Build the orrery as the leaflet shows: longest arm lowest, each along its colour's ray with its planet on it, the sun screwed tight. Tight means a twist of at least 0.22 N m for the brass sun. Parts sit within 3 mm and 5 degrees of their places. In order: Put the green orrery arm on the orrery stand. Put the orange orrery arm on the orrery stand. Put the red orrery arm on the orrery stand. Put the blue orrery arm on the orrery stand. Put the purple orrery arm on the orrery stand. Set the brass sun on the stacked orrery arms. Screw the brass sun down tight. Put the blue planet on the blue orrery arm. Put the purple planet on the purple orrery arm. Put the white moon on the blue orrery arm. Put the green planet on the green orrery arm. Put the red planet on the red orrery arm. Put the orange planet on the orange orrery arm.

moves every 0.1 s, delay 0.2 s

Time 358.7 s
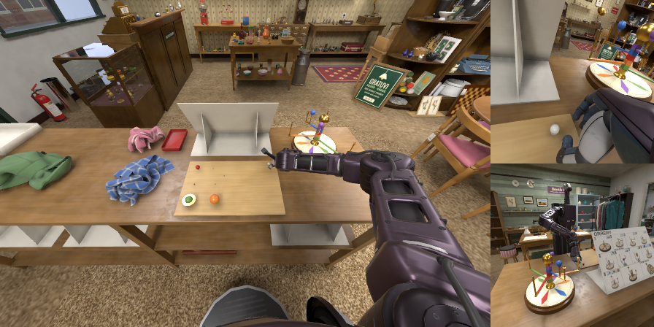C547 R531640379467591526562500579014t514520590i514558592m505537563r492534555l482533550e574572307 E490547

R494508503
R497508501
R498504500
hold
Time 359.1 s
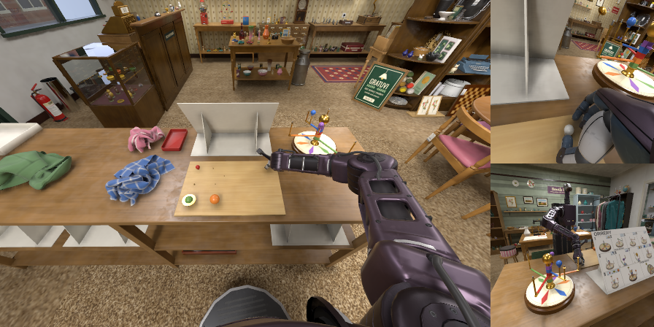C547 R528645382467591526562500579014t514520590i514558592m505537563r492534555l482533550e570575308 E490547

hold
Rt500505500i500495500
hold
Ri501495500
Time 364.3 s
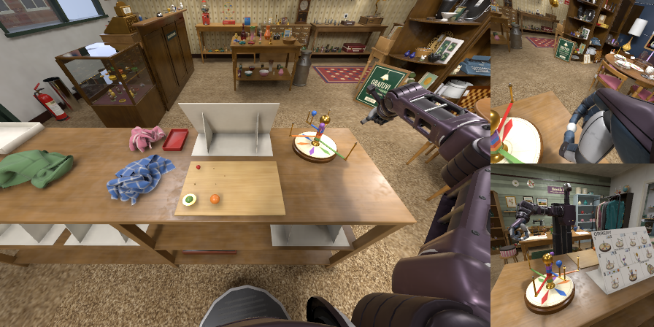C547 R616589387479591536585499552004t514526590i516548592m505538554r491535549l482534544e598550292 E490547

B509453562
B509450567
B508451566
B508455560
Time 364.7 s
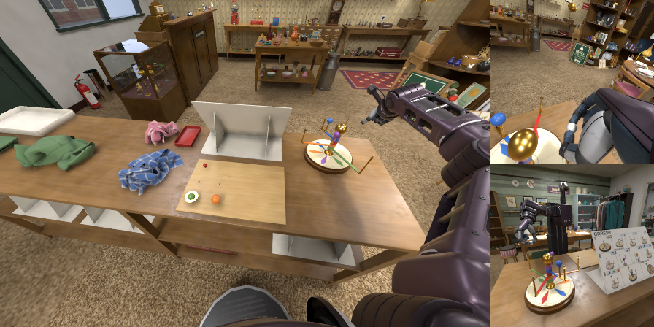C547 R616590387478591536585500552004t514526590i516548592m505538554r491535549l482534544e597550291 E490547

B507463550
B504473536
B502485520
hold
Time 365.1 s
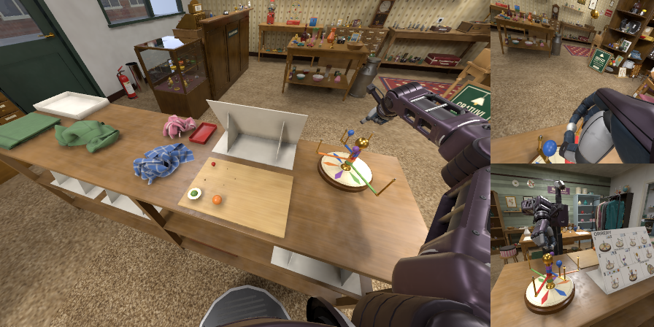C547 R615590387478591536585500552004t514526590i516548592m505538554r491535549l482534544e596549289 E490547

hold
hold
hold
hold
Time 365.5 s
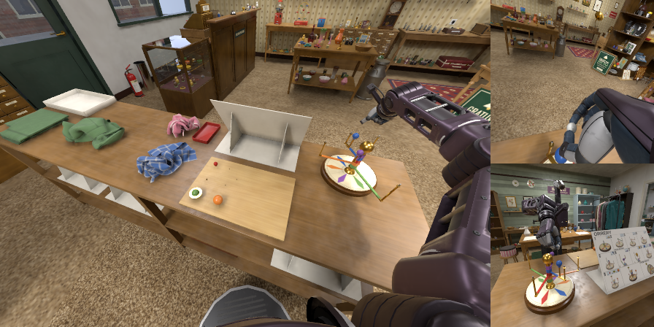C547 R615589387478591536585500552004t514526590i516548592m505538554r491535549l482534544e598550291 E490547

hold
hold
R498500498
R500509498
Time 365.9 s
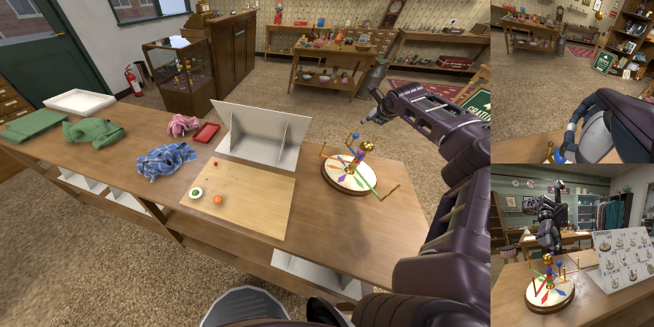C547 R615590387478591536585500552004t514526590i516548592m505538554r491535549l482534544e597550291 E490547

R501518497
R501521498
R500518498
R499510498
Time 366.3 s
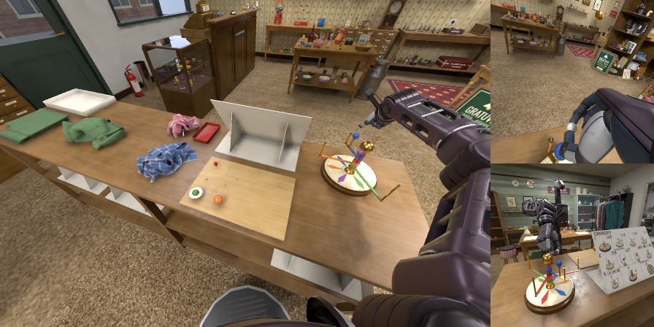C547 R616596387478591536585500553004t514526590i516548592m505538554r491535549l482534544e597552291 E490547

hold
hold
hold
hold
R494504507
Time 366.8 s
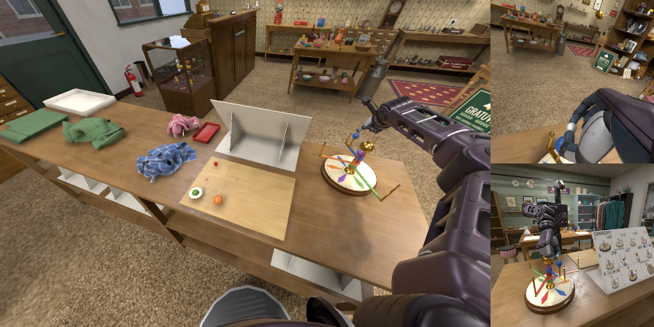C547 R616599387478591536585500552004t514526590i516548592m505538554r491535549l482534544e598553290 E490547

R490508514
R489511514
R493511509500501500500
R496507503
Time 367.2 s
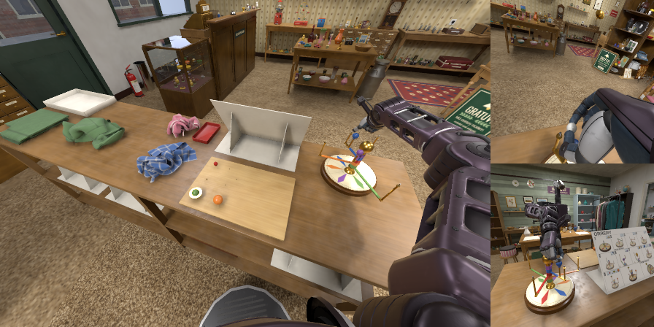C547 R613602391478591536585500553004t514526590i516548592m505538554r491535549l482534544e593555295 E490547

hold
R499500498
R499502498
R499503499
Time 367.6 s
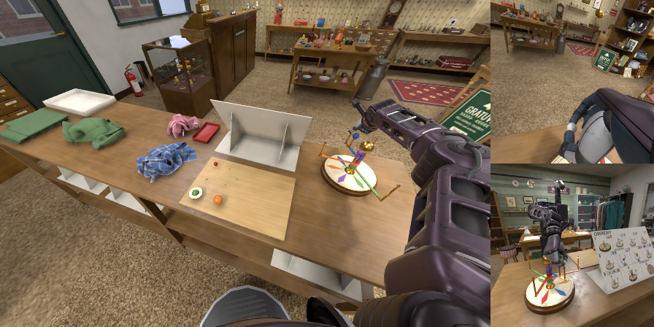C547 R613604392478591536586500552004t514526590i516548592m505538554r491535549l482534544e592556297 E490547

R499503499
hold
hold
hold
